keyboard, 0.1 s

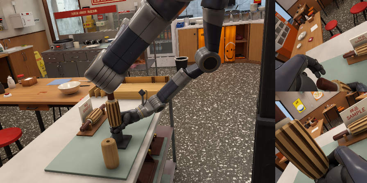R -163 499 861, -49 34 -80, -86 0 52, 0, tips 16 36 122, 17 53 124, 6 45 62, -10 43 56, -22 42 51. L -156 291 878, 0 100 -1, 100 0 3, 36, tips 15 -21 125, 24 -72 126, 6 -72 125, -10 -40 66, -22 -39 60. Base. Camera 581, -4 36 93, 99 12 0

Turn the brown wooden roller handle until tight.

L> s1
